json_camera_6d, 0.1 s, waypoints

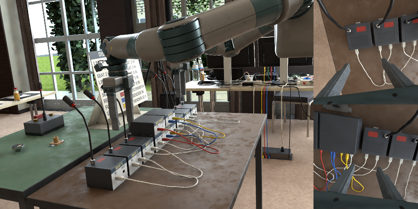R 125 -55 1638, 7 97 21, 41 -22 89, 61. L -116 63 1109, 8 97 21, 41 -23 88, 90. Base. Camera 516, -8 -97 -21
{"right": {"position": [0.125, -0.055, 1.638], "rotation": [-0.910, -0.027, 0.413, 0.408, -0.224, 0.885], "gripper": 0.061}, "left": {"position": [-0.116, 0.063, 1.109], "rotation": [-0.908, -0.013, 0.418, 0.410, -0.228, 0.883], "gripper": 0.090}, "base": [0.000, 0.000, 0.000]}

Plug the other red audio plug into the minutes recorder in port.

{"right": {"position": [0.149, -0.083, 1.689], "rotation": [-0.911, -0.020, 0.412, 0.405, -0.227, 0.886], "gripper": 0.087}, "left": {"position": [-0.117, 0.064, 1.109], "rotation": [-0.909, -0.013, 0.416, 0.408, -0.227, 0.884], "gripper": 0.090}, "base": [0.000, 0.000, 0.000]}
